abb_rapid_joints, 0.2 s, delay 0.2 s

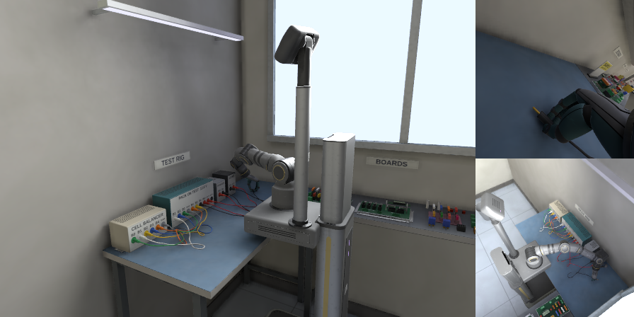R joints 18 78 -40 49 5 69 114, 436 -395 12, 8 -7 -99, -83 -55 -2, 6, tips 13 28 104, 17 48 105, 3 46 104. Torso joints 576. Base. Camera -420 1212 625, 50 -84 -22, -86 -51 -2
MoveAbsJ [18.1,77.8,-40.5,48.9,5.3,68.8,113.5], vmax, fine, tool0;
g_MoveTo 6.1;
Set_thumb [13.0,28.2,104.0];
Set_index [17.3,48.3,105.2];
Set_middle [3.3,45.5,104.1];
Set_torso [576.2];
Set_base [0.0,0.0,0.0];

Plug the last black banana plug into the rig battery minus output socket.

MoveAbsJ [9.5,66.1,-42.1,65.5,3.0,63.4,110.3], vmax, fine, tool0;
g_MoveTo 0.0;
Set_thumb [15.0,47.8,96.5];
Set_index [16.7,35.2,100.2];
Set_middle [3.5,40.2,101.8];
Set_base [-0.1,0.0,0.0];
